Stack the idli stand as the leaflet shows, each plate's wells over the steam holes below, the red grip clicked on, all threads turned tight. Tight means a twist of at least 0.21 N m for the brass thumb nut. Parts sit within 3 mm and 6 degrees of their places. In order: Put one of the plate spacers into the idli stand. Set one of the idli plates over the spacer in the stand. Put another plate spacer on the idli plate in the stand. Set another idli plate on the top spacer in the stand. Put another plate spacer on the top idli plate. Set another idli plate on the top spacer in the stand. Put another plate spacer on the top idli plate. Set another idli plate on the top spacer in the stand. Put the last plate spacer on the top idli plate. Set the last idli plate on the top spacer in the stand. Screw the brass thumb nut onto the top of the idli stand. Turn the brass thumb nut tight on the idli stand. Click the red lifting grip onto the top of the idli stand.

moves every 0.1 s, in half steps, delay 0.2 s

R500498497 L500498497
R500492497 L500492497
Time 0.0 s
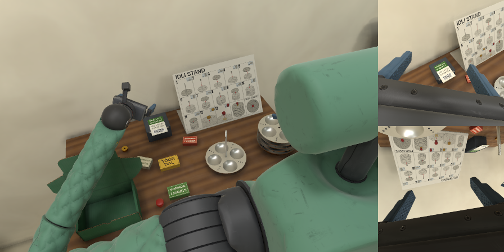C545 R572686452431536563434504425110e730665377 L435664450512544589591531473110e377694299

R500480497e495488504 L500480497e502486506
R502462499e497470503 L500462497e502468506
R502448499e497456505 L500448497e501456507
R502442496e498454507 L500442497e500454513
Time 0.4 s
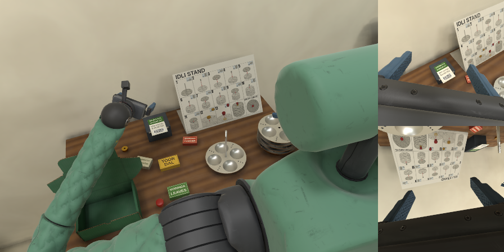C545 R572683452431536563434504425110e730664377 L435662450512544589591531473110e377693300

R500448497e497458505 L500446497e501458510
R500450497e497460505 L500448497e502458509
R500456497e495462504 L500456497e502460506
R500460497e497466503 L500462497e504462505
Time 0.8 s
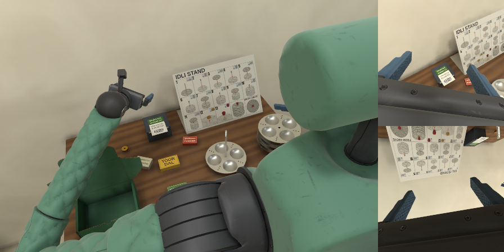C545 R572672452431536563434504425110e730653377 L435651450512544589591531473110e377683300

R502474499e496476501 L500474497e504470502
hold
hold
hold
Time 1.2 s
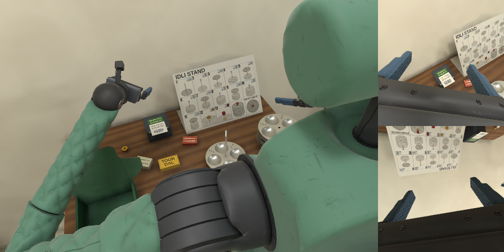C545 R573666452431536563434504425110e730645377 L435644450512544589591531473110e377674299

hold
R500496497
B498500503
B490502515
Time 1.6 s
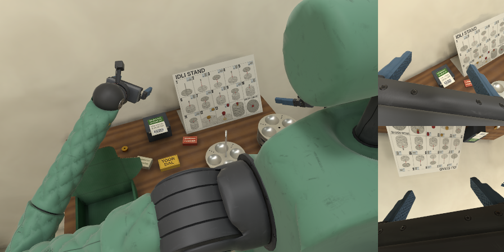C545 R573666452431536563434504425110e730645377 L435644450512544589591531473110e377674299

B478503532
B466504547
B458505558
B453506567
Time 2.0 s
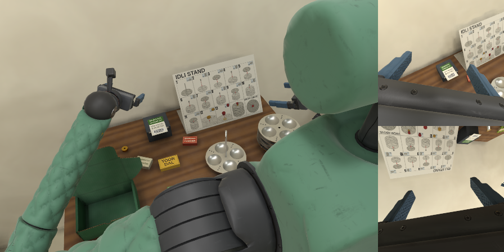C545 R564666448427536558439504421110e726645380 L427645437506544590593531478110e377674286

B453506568
B455506564
B462505554
B473503540
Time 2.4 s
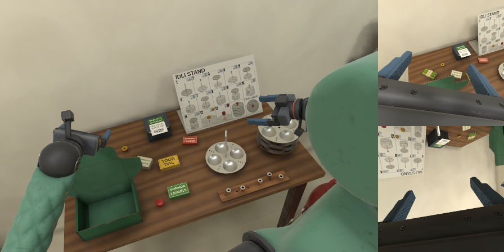C545 R538665425417535544455505411110e711644391 L405644389490543590595531496110e385674236

B485502522
hold
hold
hold
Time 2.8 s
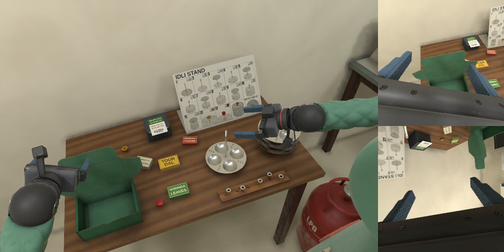C545 R526666414414536536463504407110e700645397 L398644365481544588595531505110e394675206

hold
hold
hold
hold
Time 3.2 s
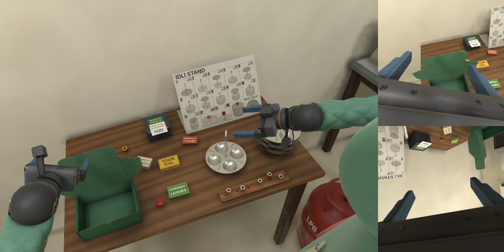C545 R526666415414536535464504407110e699645397 L398644366481544588595531505110e395674204

hold
R503500500500500500460 L503500500500500500460
R513504502506498498460 L515508503499502498460
R526510506513496497460 L535518504497506500460
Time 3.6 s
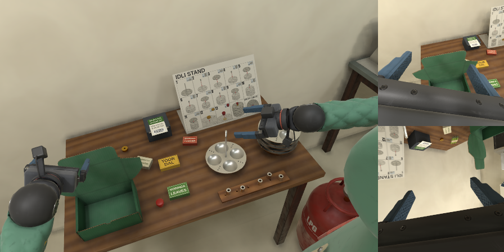C545 R526666414414536536464504407110e700645397 L398644365481544588595531505110e395674204

R544520515522494495460 L562536511496510498460
R561532522529492491460 L584550515495512497460
R572538526533490490460 L596560521493514495461
R573538527535488489460 L599562521490516495500
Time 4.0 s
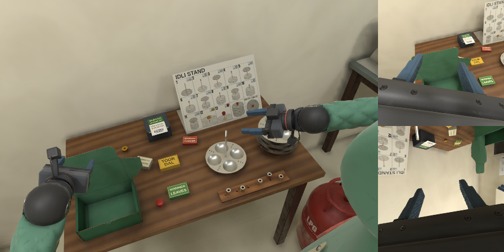C545 R533669417414534537467516407070e704638395 L407650368486546588596530500070e396677206

R570538527535488489470e527414488 L593560520492516496500
R563534525532490488500e516418497 L586554518493516495500
R563532522531490490500 L584556515493514495500
R561530519531490490500 L580554514493514495500
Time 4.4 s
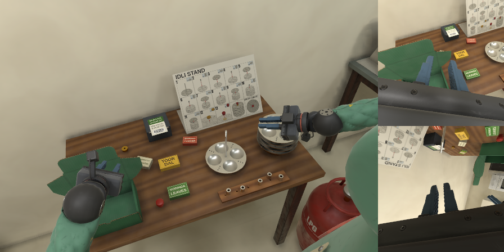C545 R547678423413532538477541412012e712620390 L427663372497551586596527488031e401686213

R564534519533490490500 L584556515493514495500
R568534524535490489500 L591558517492516496500
R570536527535490489500 L596560518492516496500
R572536526535488489500 L598562519492516494500e533540548
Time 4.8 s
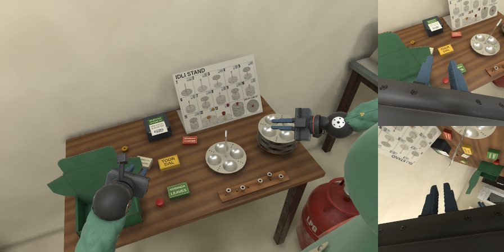C545 R560685429413529539486562423012e713603390 L445675377507555583595523477031e406695220

R570536524536488490500 L598564519492516494500
R570536524538488489500 L596562518492516496500
R570540524537488487500 L598564517492516496500
R570538527537488487500 L598562517492516494500
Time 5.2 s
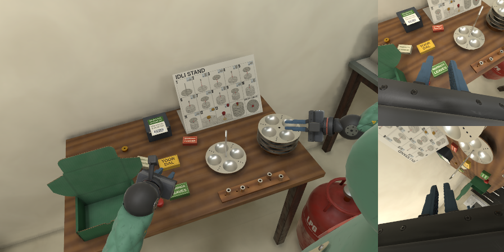C545 R575694435411526539497580440012e713593391 L466689381518560578592518465031e413704228

R569536526535490489500 L598562517492516494500
R570538524535490489500 L596562518492516496500
R569538526536490490500 L596562518492516496500
R566536525535488489500 L596560518493516495500
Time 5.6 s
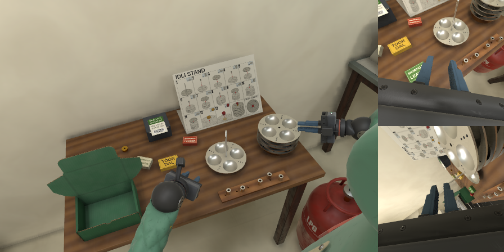C545 R590702441410524538509593464012e712590391 L487703386529563572588512454031e423712237

R559532520531490490500 L596560518492516494500
R544522515525494492500 L596562518492516494500
R525510508515496496500 L594560518492516496500
R511502501 L595560516492516496500
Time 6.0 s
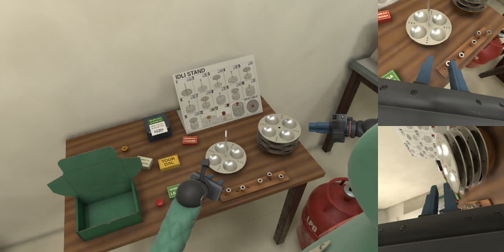C545 R604710446409521536518598487012e713592391 L507716391539566564582507443031e433719246

L583550514493514495500
L559538508496510495500
L535522504499506498500
L516508500
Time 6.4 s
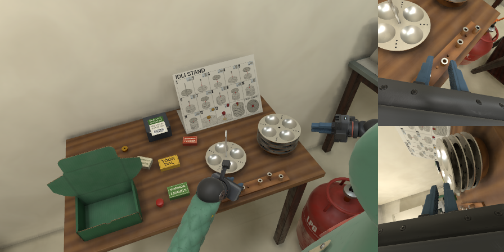C545 R606712447409521536519598492012e713593391 L526729395547568556576501435031e442724255

L503500497500502500500
hold
hold
hold
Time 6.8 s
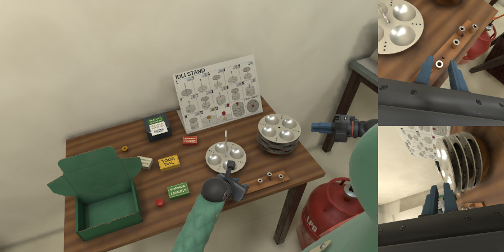C545 R606712447409521536519598492012e713593391 L529731395549568554574501433031e444725257

hold
R499494496 L499494496
hold
R499494496 L499496496
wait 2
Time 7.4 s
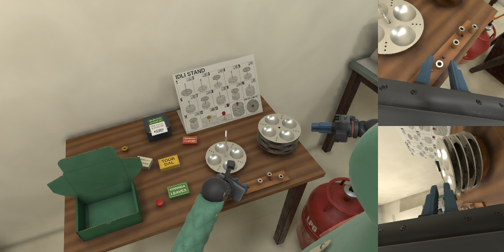C545 R606711447409521536519598492012e713593391 L529731395549568554574500433031e444724257

R499496496
L503504500
L508516504
L511528507
L511538509499498498500
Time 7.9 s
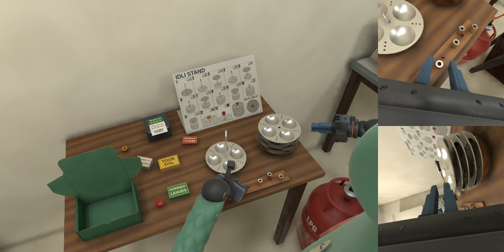C545 R606711447409521536519598492012e713593391 L529732395549568554574500433031e444724257

L508536506
L504528502
L500516500
L499506498
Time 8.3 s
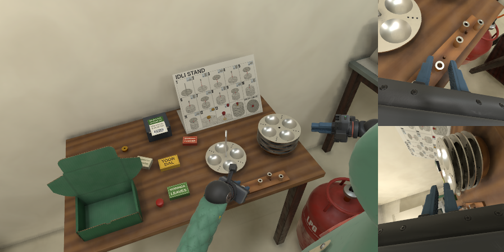C545 R606711447409521536519598492012e713593391 L531739397549568554575499434031e447726257

hold
hold
L500496497500500500469
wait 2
L500498497
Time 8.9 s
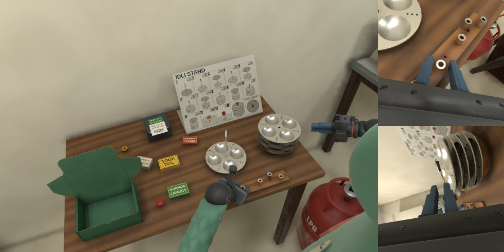C545 R606711447409521536519598492012e713593391 L531741397549568554575499434031e448726257

hold
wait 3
L499484498501500502500
L498468501
L495444512501498502500
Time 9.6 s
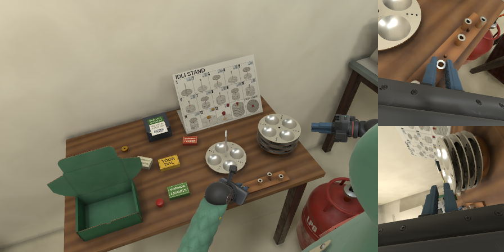C545 R606711447409521536519598492012e713593391 L531741397549568554575499434017e448726257

L491426526500494500500
L484414543500492500500
L482412552500490500500
L480412559500490500500
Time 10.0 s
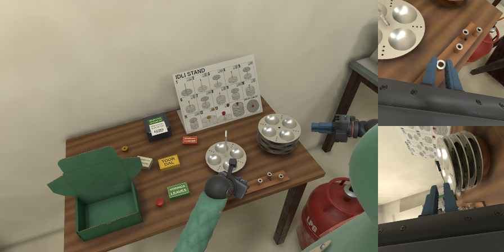C545 R606711447409521536519598492012e713593391 L530731400547568556576500435017e447725261

L478414561502490499500
L479412562502490499500
L478412563501490502500
L479414565501490502500
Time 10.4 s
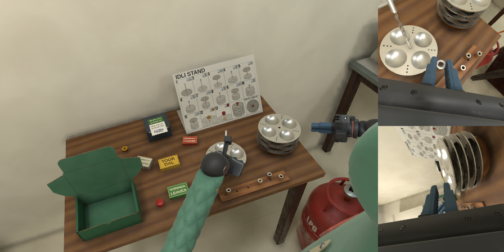C545 R606711447409521536519598492012e713592391 L526714413544568559580500440017e448722276

L476420568500488500500
L476436573500488500500
L476458570500490500500
L480488551
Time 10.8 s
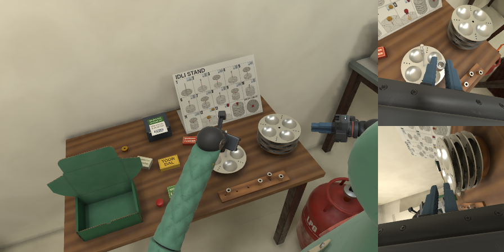C545 R606711447409521536519598492012e713592391 L522697427539568562585500447017e448716293

L489508525503496500500
L495512507e514506504
hold
L499498496500500500500
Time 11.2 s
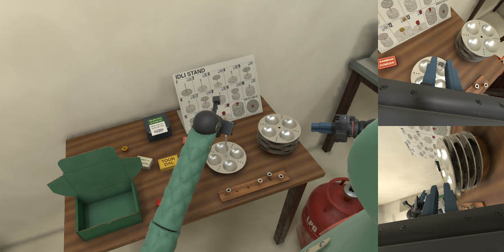C545 R606711447409521536519598492012e713592391 L518693439536568564587500451017e449713302

L500498497
hold
L500500497
L500502497
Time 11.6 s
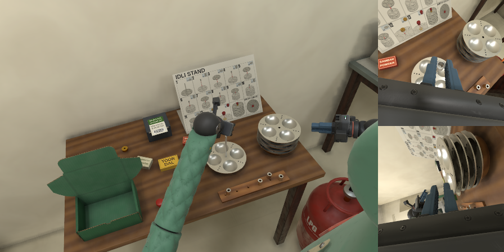C545 R606711447409521536519598492012e713592391 L518694439535568564587501451017e450713301

L499506496
L499508496
L499510496
L500506497
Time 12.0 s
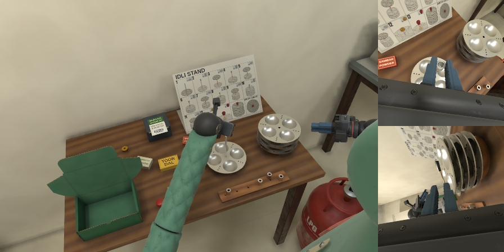C545 R606711447409521536519598492012e713592391 L518695439535568564587501451017e450714301

hold
hold
hold
R496504498504500505500 L499512498
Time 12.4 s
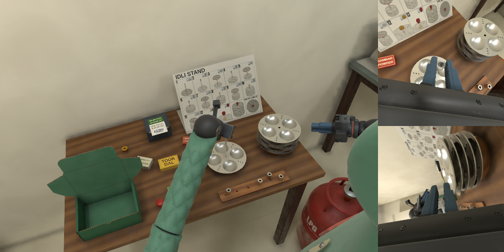C545 R606711447409521536519598492012e713592391 L518697439535568564587501451017e451714300

R492516499506500510500 L497532497
R486530502508500519500 L499556496
R480538504511500525500 L500572497
R474534506510500521500 L500584497
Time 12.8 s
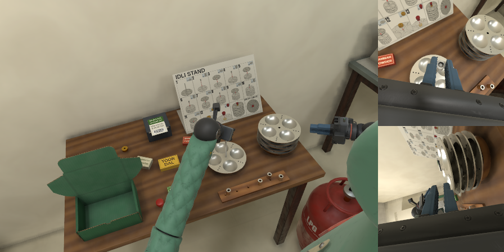C545 R605714447408515536514599495012e713597390 L518702439535568564587501451017e451715299

R472520508507500515500 L500586497e521520475
R470508507 L499586496
R470502507 L499584496
R471496509 L497572497
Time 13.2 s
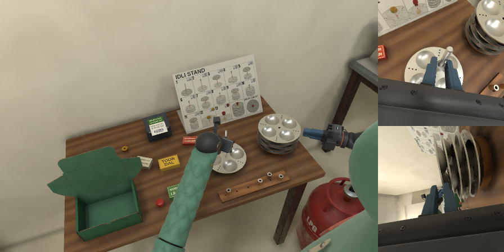C545 R600721449407500536500600500012e715618387 L518720439536568564587500451017e453719292

R477496507500500500488 L499558498
R487496503 L500538497
L500522497500500500513
L500508497
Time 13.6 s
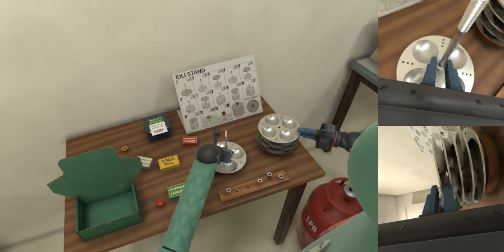C545 R594721451407500536500600500002e714624387 L518735439535568564587501451017e455722287

hold
hold
hold
hold
R500480497 L494492487
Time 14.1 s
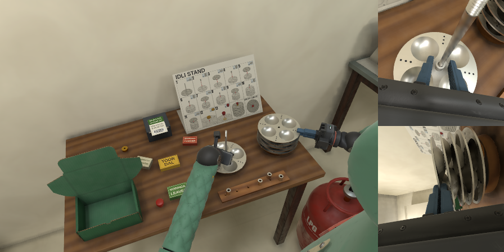C545 R594721451407500536500600500002e714624387 L518737439536568564587500451030e456722287

R497462497501502502500 L488488476
R488444492501508502500 L478482458
R474438488501516502500 L472478448
R448440476501522502500 L475478455
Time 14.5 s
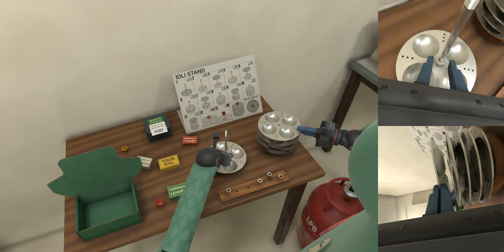C545 R594717451407500538500600500002e714621387 L516736436535568564587501451030e454722285

R425446467501530502500 L481482469
R412454462500532503500 L483482483498496501500
R410460461500532503500 L474476491494490502500
R408462460501532502500 L458458491487484503500
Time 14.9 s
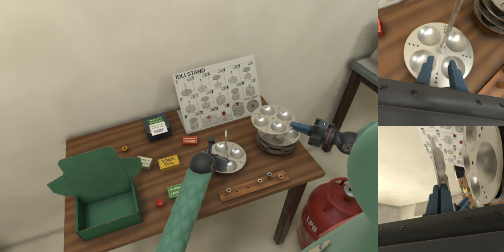C545 R582705447416500554500600501002e715617388 L511732428535568564587501451030e449723277

R406462457501532502500e481638474 L440442488480478504500
R406464457500532500500e467656470 L427430486477474507500
R411466457502530499500e452656475 L428430483477474507500
R432474466503522500500 L446446486483480504500
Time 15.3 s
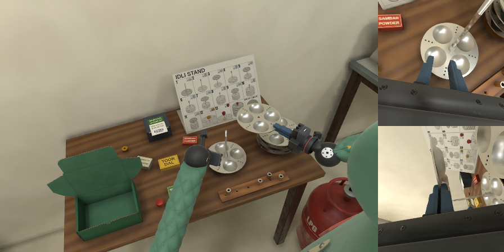C545 R563698439431500572500600500002e712638384 L502723426525576560593498463030e447721279

R457484477501512502500 L464466491488488505500
R469490485501510502500 L474474494491490505500e499492524
R471490485501510502500 L476474494493490504500
R470488483503510500500e461546510 L478474493493492501500
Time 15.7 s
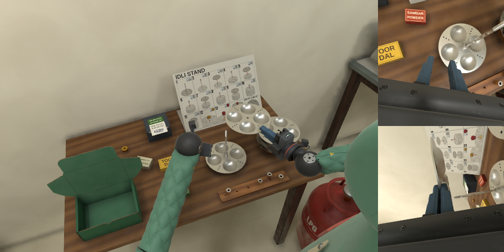C545 R550694433443500582500600500002e704663380 L491713424515583554597498476030e443717284

R469488482503510500500e456518540 L475474492493492501500
R467490483501510502500e449498564 L474476491491492502500
R469492485500510500500e447490571 L475478492493492504500
R471492485500508500500e448488568 L479476494494492502500e477478522
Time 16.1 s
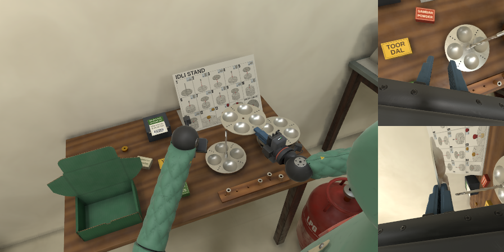C545 R544693430449499586500600501002e696671383 L486709423511586550598498482030e442715287

R471492485500508500500e442488568 L481476493493492501500e464470523
R471492485502510499500e437490564 L478476493493492501500e460464521
R470492483502510499500e435492560 L477478491494492502500e461464520
R466494482501510502500e425496561 L478478493494492502500e464464520
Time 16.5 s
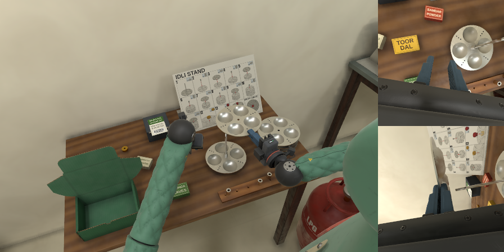C545 R538692427455500589500600500002e685669397 L482704422507589546599499488030e437711290

R461498478501514502500e408500565 L485482492493494501500e469468519
R454500476500516500500e391504566 L485482494496496501500e469468519
R450502475500516500500e386506560 L485484494496496501500e470470515
R457508477500514500500e405514539 L490488495e482478513
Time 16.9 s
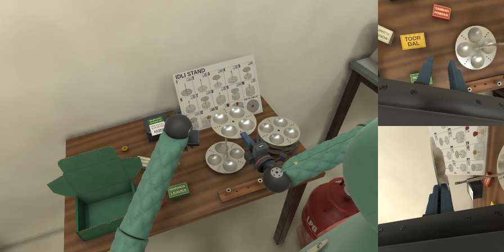C545 R530692424464499593500600501002e670668409 L477701421503591542600500493030e429704293

R469514482501510502500e430518520 L496492495
R484512487501506502500
hold
R499496496502500499500
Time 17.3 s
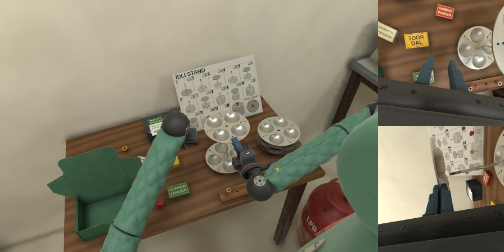C545 R522695420472500596500600500002e651671418 L476700421502591541600500495030e424700294

R500496497502500499500
hold
hold
hold
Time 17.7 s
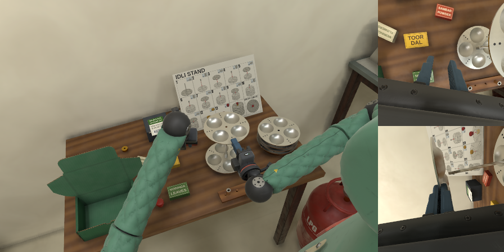C545 R522695420473500596500600500002e649672418 L476699421502591541600500495030e424700294

R497498497
R499502496
R499506496
R500508497
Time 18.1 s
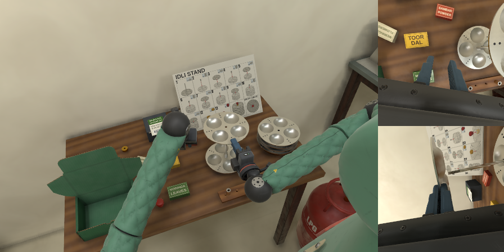C545 R522695420473500596500600500002e649672418 L476699421502591541600500495030e424700294

R497510497
R499510496
R499508496
R500508497
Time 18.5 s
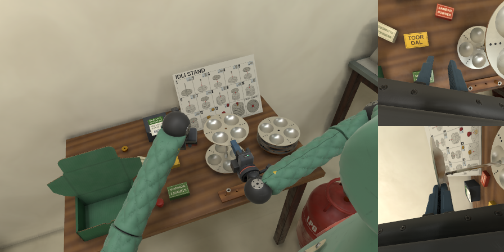C545 R522698420473500596500600501002e649673417 L476699421502591541600500495030e424700294

R499508496
R499508496
R500506497
hold
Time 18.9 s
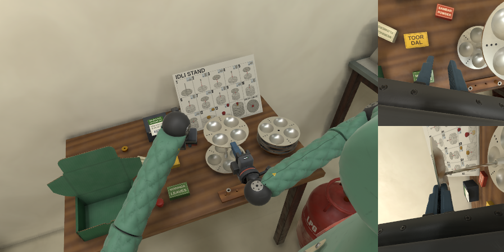C545 R522700420473500596500600500002e649674417 L476699421502591541600500495030e424700294

hold
R497496497
hold
hold
R500512497499500498500
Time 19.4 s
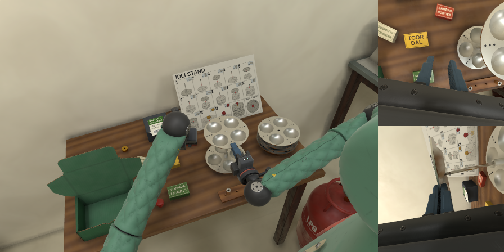C545 R522701420473500596500600500002e648674416 L476699421502591541600500495030e424700294

R500530497496500498500
R500554497493500498500
R500574497489500496500
R500586497486500496500e491520489
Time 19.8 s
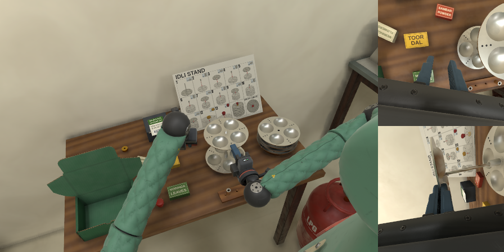C545 R522705420473502596501600499002e648676416 L476699421502591541600500495030e424700294

R500584497487500498500
R500570497490500498500
R500554497492500496500
R500534497
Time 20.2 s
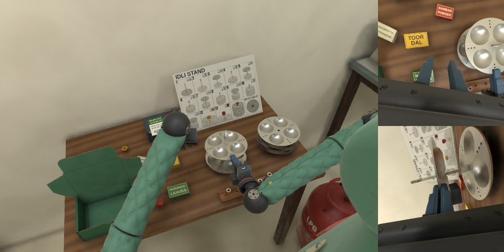C545 R522722420473511596503599490002e647680413 L476699421502591541600500495030e424700294

R499520496498500501535
R499510496
hold
hold
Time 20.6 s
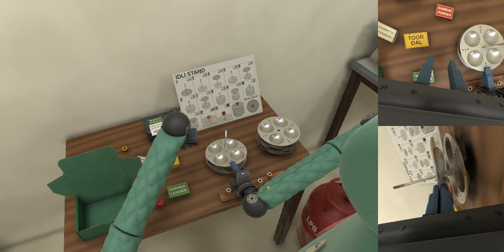C545 R522731420474515595504599485002e647683411 L476699421502591541600500495030e424700294

hold
hold
hold
R502496487
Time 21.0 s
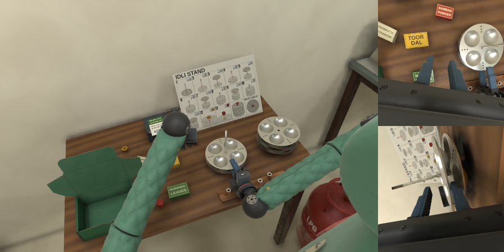C545 R522732420474515595504599485037e647683411 L476699421502591541600500495030e424700294

R506496476
R510498460
R512498453
R511498457
R508496469502500499474 L502498496
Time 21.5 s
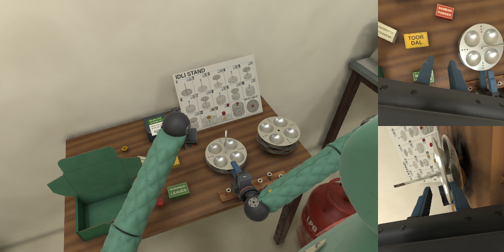C545 R523732416474515595504599485037e647684410 L476699421502591541600500495030e424700294

R517494486499498498500 L513502494500502500500
R531490503499496498500e529472509 L532510494500508500500
R557484517500492500500 L560520491500518500500
R578478523500488500500 L585530486500524500500
